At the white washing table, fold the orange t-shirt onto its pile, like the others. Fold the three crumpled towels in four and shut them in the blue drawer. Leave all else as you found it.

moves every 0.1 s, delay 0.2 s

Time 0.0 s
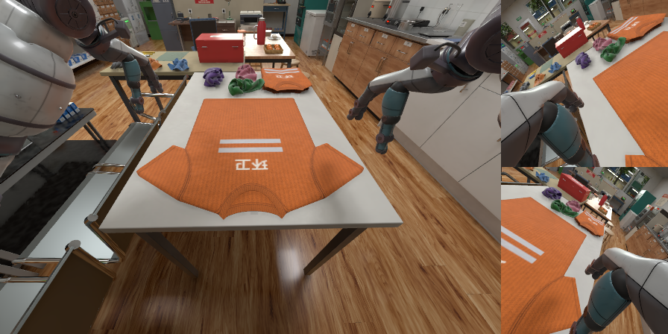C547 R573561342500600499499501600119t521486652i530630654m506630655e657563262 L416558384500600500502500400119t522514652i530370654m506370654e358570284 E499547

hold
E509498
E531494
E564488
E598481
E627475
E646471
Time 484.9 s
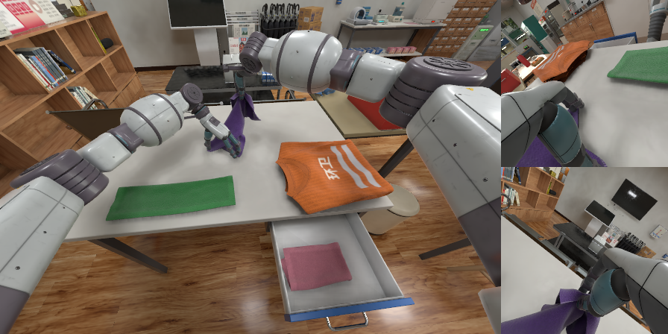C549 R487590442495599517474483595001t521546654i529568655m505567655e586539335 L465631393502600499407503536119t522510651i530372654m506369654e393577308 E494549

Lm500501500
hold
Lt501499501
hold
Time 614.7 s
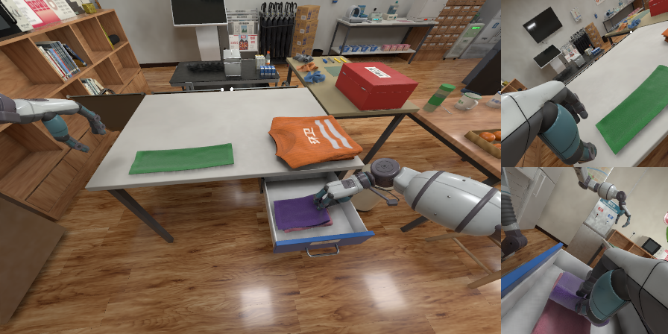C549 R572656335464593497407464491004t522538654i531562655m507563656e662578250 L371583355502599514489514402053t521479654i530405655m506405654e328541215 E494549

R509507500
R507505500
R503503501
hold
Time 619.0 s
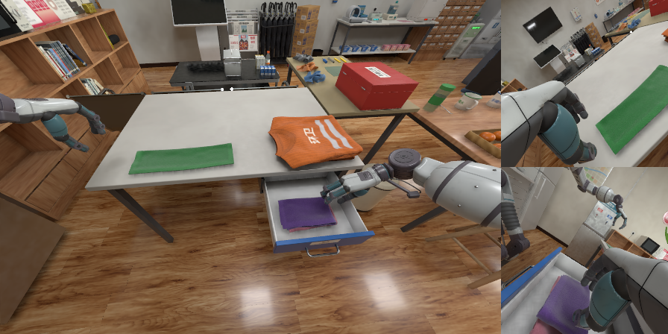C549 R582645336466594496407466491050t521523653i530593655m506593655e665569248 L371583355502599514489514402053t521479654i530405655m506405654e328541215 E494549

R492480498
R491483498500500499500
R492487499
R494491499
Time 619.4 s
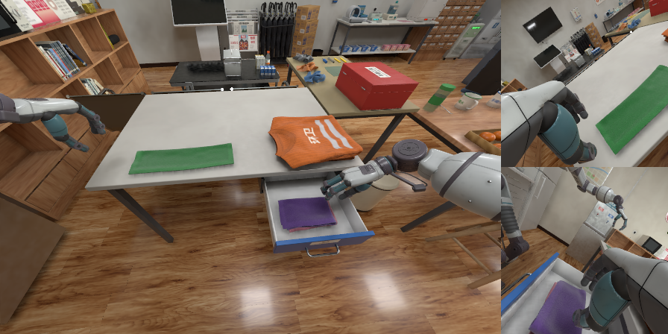C549 R579636335468595496406468491050t521523653i530593655m506593655e667564248 L371583355502599514489514402053t521479654i530405655m506405654e328541215 E494549

R497495500500500500500
hold
hold
hold
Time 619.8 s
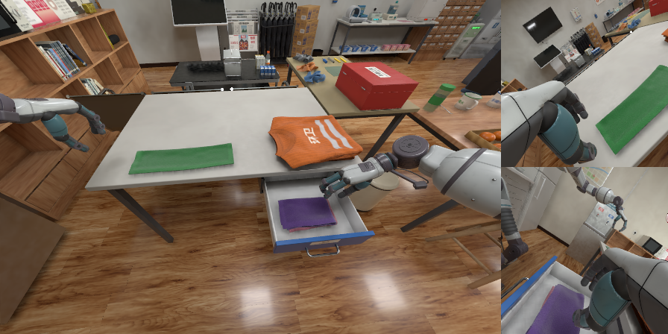C549 R577633335469595496405469491050t521523653i530593655m506593655e667563248 L371583355502599514489514402053t521479654i530405655m506405654e328541215 E494549

R495496499500500499500t500497500i500503500m500503500
R489492499i500504500
R481486498501500498500t500497500
R475482498501500497500
R468477497501500497500
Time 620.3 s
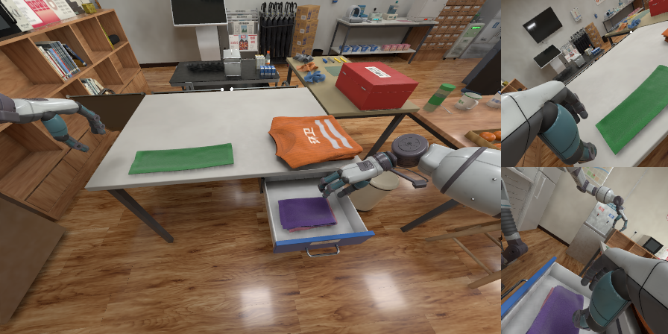C549 R575632335470595496405469491054t521521653i530595655m506596655e667563248 L371583355502599514489514402053t521479654i530405655m506405654e328541215 E494549

R463475498500500497500
R461475498500500496500e493508517
R461477498501500496500
R462479498501500497500
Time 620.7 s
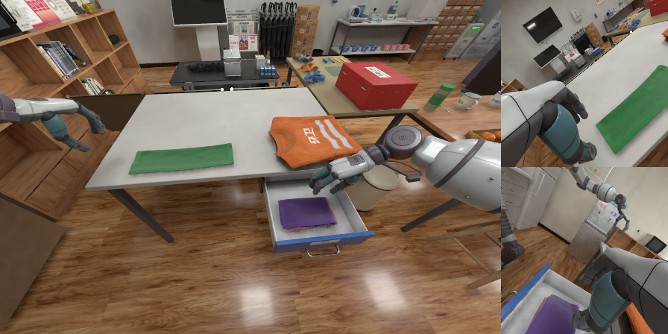C549 R563623334474596497404474491057t521520653i530597655m506596655e665565252 L371583355502599514489514402053t521479654i530405655m506405654e328541215 E494549

R461481497500500497500
R461483498500500497500
R460485499501500497500
R460488500501500497500
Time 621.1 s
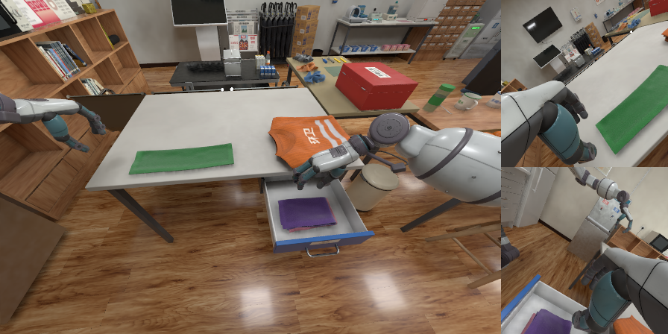C549 R548615333480598498403479490057t521520653i530597655m506596655e661570261 L371583355502599514489514402053t521479654i530405655m506405654e328541215 E494549

R460490501501500497500
R459490503500500497500e475516535
R458491505500500497500e472514537
R457491508
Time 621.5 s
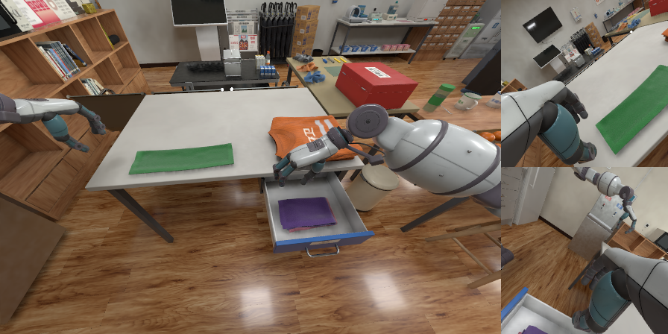C549 R532610333484599499402484490057t521520653i530597655m506596655e652578273 L371583355502599514489514402053t521479654i530405655m506405654e328541215 E494549

R457492509501500498500
R457492511501500497500
R457492512501500497500
R456493513501500498500
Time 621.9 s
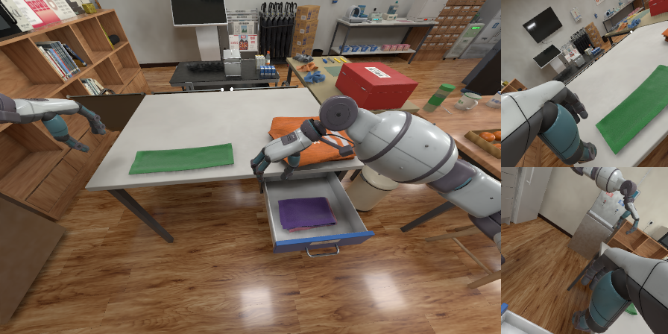C549 R515606336488599499401488490057t521520653i530597655m506596655e639584288 L371583355501599514489514402053t521479654i530405655m506405654e328541215 E494549

R457494514501500498500
R457495515501500498500
R458496515500500498500e460498531
R458497515500501497500
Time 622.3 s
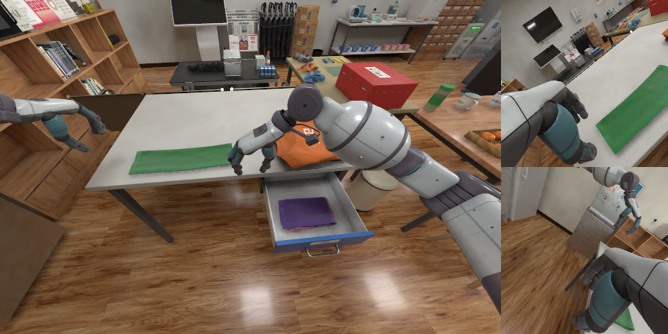C549 R497604341492600499401492490057t521520653i530597655m506596655e623588303 L371583355501599514489514402053t521479654i530405655m506405654e328541215 E494549

R459498516501500497500
R459499516
R460500518501500499500
R460502520
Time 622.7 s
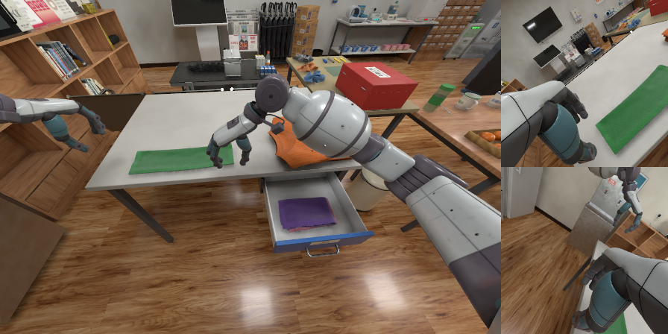C549 R480602347497600499401497490057t521520653i530597655m506596655e605587315 L371583355501599514489514402053t521479654i530405655m506405654e328541215 E494549

R459502522
R459504524501500500500
R458505525
R459506526
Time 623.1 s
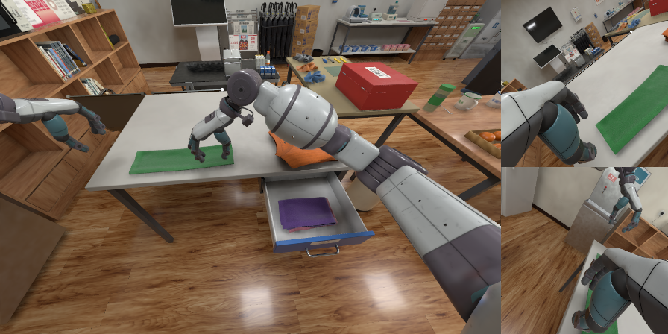C549 R464603355498600499401498490057t521520653i530597655m506596655e588586323 L371583355501599514489514402053t521479654i530405655m506405654e328541215 E494549

R460506526501501500500
R463507525e461491510
R465509524501500499500
R468510523
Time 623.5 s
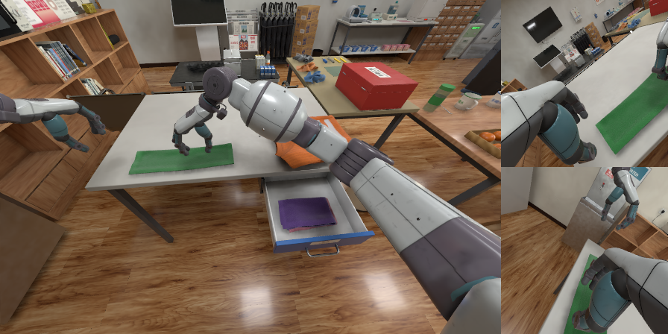C549 R447605365499600499400499490057t521520653i530597655m506596655e570584328 L371583355501599514489514402053t521479654i530405655m506405654e328541215 E494549

R470511521
R473514519
R477519516
R483525512
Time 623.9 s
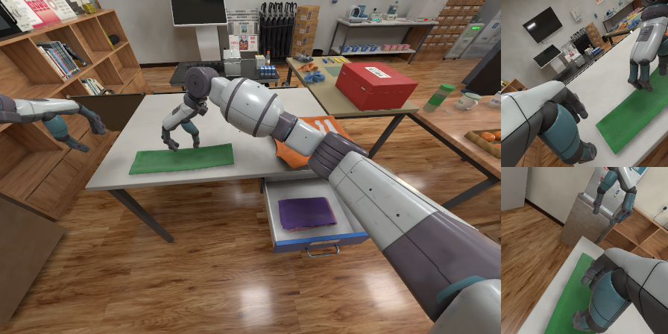C549 R434609375500600499401500490057t521520653i530597655m506596655e555581331 L371583355502599514489514402053t521479654i530405655m506405654e328541215 E494549

R487529509
R492527507501500500500
R495520505
R497510502
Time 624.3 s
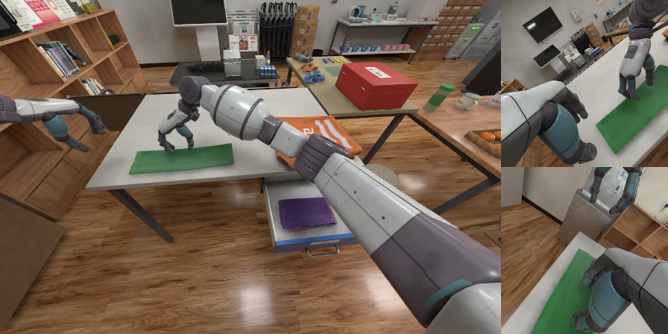C549 R426618380500600499401500490057t521520653i530597655m506596655e545583330 L371583355502599514489514402053t521479654i530405655m506405654e328541215 E494549

hold
hold
R501500500
hold
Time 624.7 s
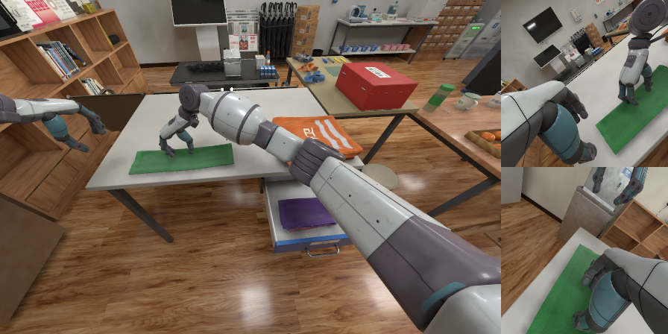C549 R424624381500600500401500490057t521520653i530597655m506596655e543585329 L371583355502599514489514402053t521479654i530405655m506405654e328541215 E494549

hold
R500502500
R500504500
R499508500
R499510500
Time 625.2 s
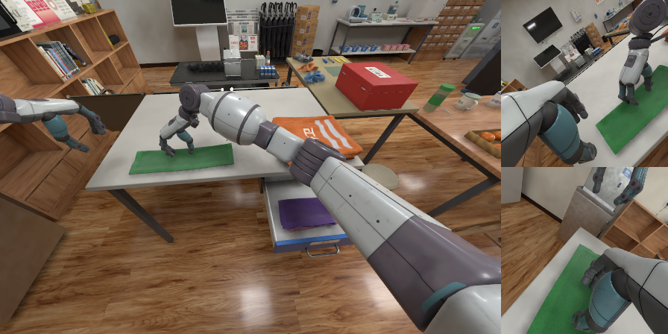C549 R424624381500600500401500490057t521520653i530597655m506596655e543585329 L371583355502599514489514402053t521479654i530405655m506405654e328541215 E494549

R499511499e501503499
R499510499e502502500
R500508500
R500506500
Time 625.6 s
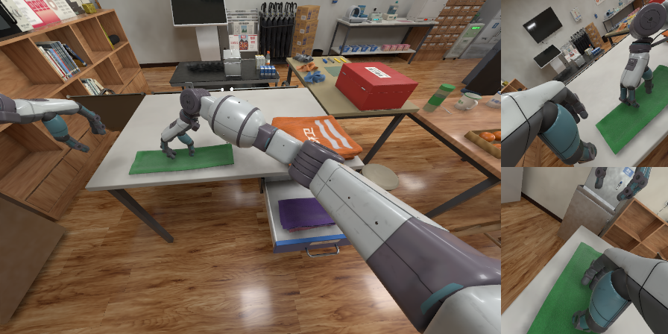C549 R424627381500600500401500490057t521520653i530597655m506596655e543586329 L371583355502599514489514402053t521479654i530405655m506405654e328541215 E494549

R500503500
hold
hold
hold
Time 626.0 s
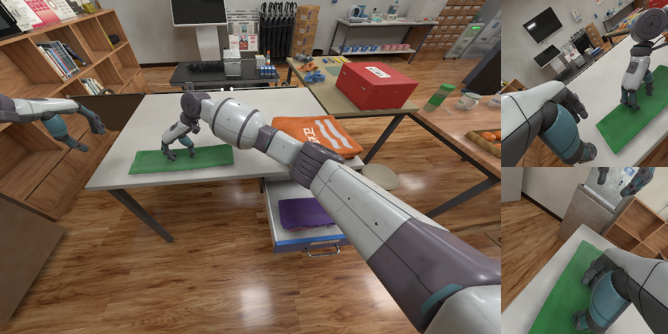C549 R424630381500600500401500490057t521520653i530597655m506596655e543587328 L371583355502599514489514402053t521479654i530405655m506405654e328541215 E494549

R500502500
R500504500
R500505500
R500504501
R500504500
R500504500i499500500m500501500
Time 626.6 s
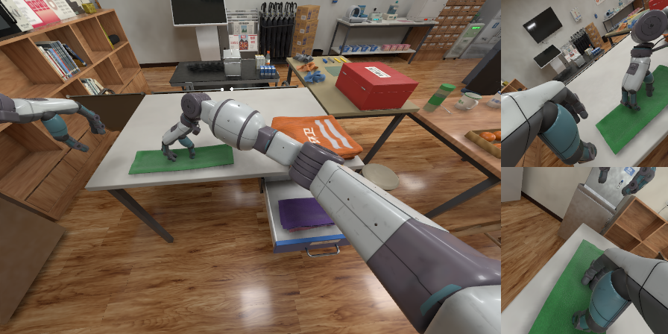C549 R424631381500600500401500490057t521520653i530597655m506596655e543587328 L371583355502599514489514402053t521479654i530405655m506405654e328541215 E494549

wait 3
R500504501
Ri500501500
hold
hold
Rt500504500i500497500m500497500
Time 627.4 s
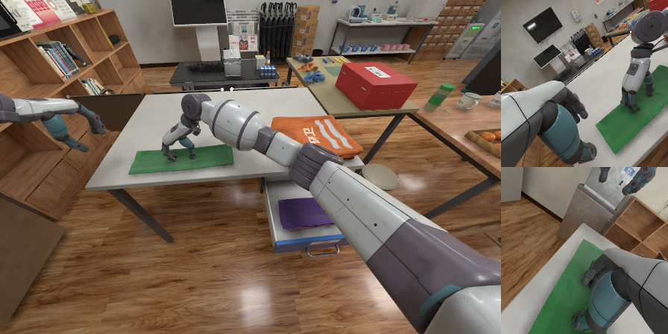C549 R423631381500600500401500490057t521519653i530596654m506596654e543587328 L371583355502599514489514402053t521479654i530405655m506405654e328541215 E494549

Rt500505500i500495500m500496500
R500505500m500496500
Rt500505500i500495500m500496500
R501504500i500495500m500496500
R501504501t500505500m500496500
Rt501505500i500495500m500496501
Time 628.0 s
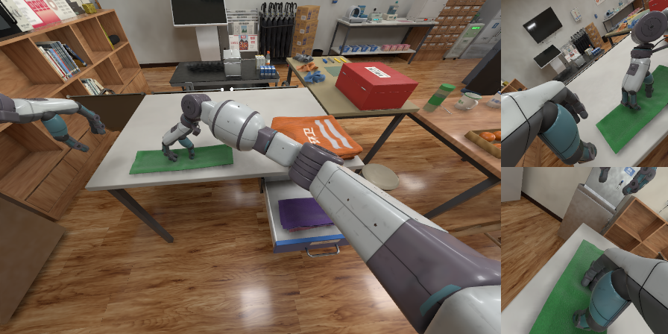C549 R423631381500600500401500490050t521522653i530592655m506592654e543588328 L371583355502599514489514402053t521479654i530405655m506405654e328541215 E494549

Rt501505500i500495500m500496501
Rt500506500i500495500m500496500
Rt500506500i500495500m500495500
Rt500506500i500495500m500495500
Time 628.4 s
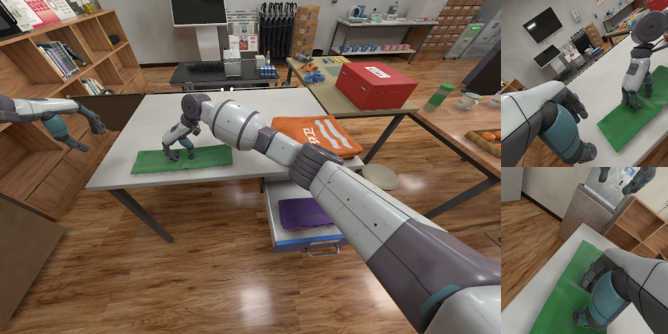C549 R423631381500600500401500490042t521525654i530588655m506588655e543587328 L371583355502599514489514402053t521479654i530405655m506405654e328541215 E494549

Rt500506500i500494500m500495500
Rt500507500i500494500m500495500
Rt500507500i500494500m500495500
Rt500507499i500494500m500495500
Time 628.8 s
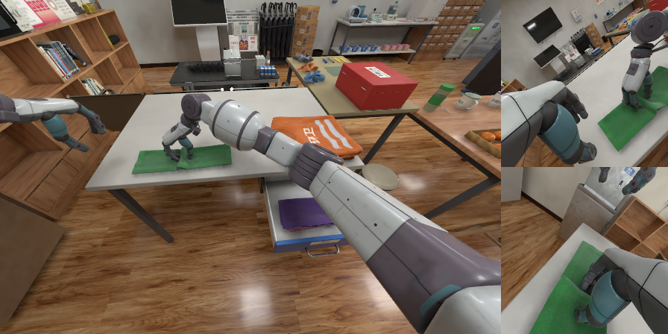C549 R423631381500600500401500490032t521530654i530582655m506582654e543587328 L371583355502599514489514402053t521479654i530405655m506405654e328541215 E494549

Rt501508499i500493500m500495500
Rt501508499i500493499m500495500
Ri500492499m500495500
Rt500506500i500492499m500495500
